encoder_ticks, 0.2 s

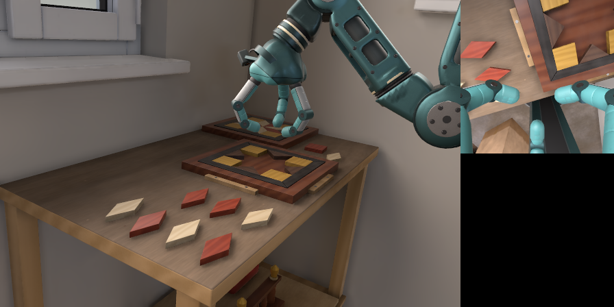R joints -34 -3 137 21 -101 151, 302 183 129, 4 -5 -100, -31 -95 4, 48, tips 0 -33 136, 28 16 137, -28 16 136. Torso joints 732. Base. Camera -275 598 308, 83 -47 -30, -47 -88 8
1667,2016,3609,2288,899,3765,48,0,-33,136,28,16,137,-28,16,136,732,0,0,2048

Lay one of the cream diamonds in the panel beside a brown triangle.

1538,1964,3565,2273,1011,3788,48,0,-33,136,28,16,136,-28,16,136,732,0,0,2048
